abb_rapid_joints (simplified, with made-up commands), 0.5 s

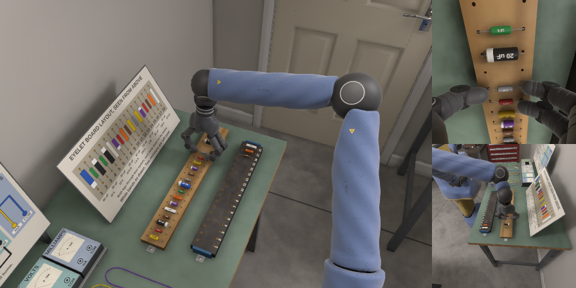R joints -18 134 2 92 -61 52 -63, 663 -653 876, -1 21 -98, -100 9 3, 43, tips 0 -33 158, 15 33 160, -15 30 160. Torso joints 354. Base. Camera 232 147 1945, 28 -60 -75, -91 -42 0
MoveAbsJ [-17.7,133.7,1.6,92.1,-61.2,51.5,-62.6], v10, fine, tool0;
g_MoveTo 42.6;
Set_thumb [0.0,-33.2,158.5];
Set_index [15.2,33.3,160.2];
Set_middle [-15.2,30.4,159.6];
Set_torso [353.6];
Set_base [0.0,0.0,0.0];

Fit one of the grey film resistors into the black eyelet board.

MoveAbsJ [-17.2,134.5,1.4,91.5,-61.7,52.6,-63.2], v30, fine, tool0;
g_MoveTo 26.6;
Set_thumb [0.0,-30.9,157.8];
Set_index [15.2,28.4,158.5];
Set_middle [-15.2,28.4,159.6];
